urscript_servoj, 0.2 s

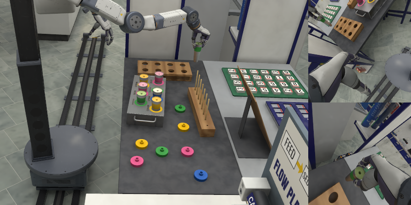R joints 55 5 -26 42 25 -56 -3, 770 -137 153, 0 0 -100, 96 26 0, 33, tips 15 23 124, 24 72 125, 7 72 124, -10 40 60, -21 39 54. L joints 14 36 -61 139 18 -94 37, 267 83 130, -23 18 -96, -78 55 29, 96, tips 15 12 123, 21 -106 124, 4 -106 125, -13 -107 122, -28 -104 102. Torso joints 851. Base. Camera -42 -1690 953, 29 77 -57, 95 -30 7
servoj([0.9552, 0.0822, -0.4468, 0.7335, 0.4339, -0.9720, -0.0445]) # right
rq_move(166) # right
set_thumb([0.015, 0.023, 0.124]) # right
set_index([0.024, 0.072, 0.125]) # right
set_middle([0.007, 0.072, 0.124]) # right
set_ring([-0.010, 0.040, 0.060]) # right
set_little([-0.021, 0.039, 0.054]) # right
servoj([0.2433, 0.6306, -1.0658, 2.4176, 0.3145, -1.6424, 0.6431]) # left
rq_move(0) # left
set_thumb([0.015, 0.012, 0.123]) # left
set_index([0.021, -0.106, 0.124]) # left
set_middle([0.004, -0.106, 0.125]) # left
set_ring([-0.013, -0.107, 0.122]) # left
set_little([-0.028, -0.104, 0.102]) # left
set_torso([0.851])
set_base([0.000, 0.000, 0.0000])

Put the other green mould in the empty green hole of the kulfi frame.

servoj([0.8595, 0.1884, -0.4244, 1.0328, 0.4741, -1.1489, -0.0400]) # right
rq_move(205) # right
set_thumb([0.017, 0.048, 0.116]) # right
set_index([0.022, 0.057, 0.121]) # right
set_middle([0.006, 0.059, 0.120]) # right
set_ring([-0.010, 0.041, 0.058]) # right
set_little([-0.021, 0.039, 0.053]) # right
servoj([0.2433, 0.6281, -1.0679, 2.4182, 0.3116, -1.6454, 0.6440]) # left
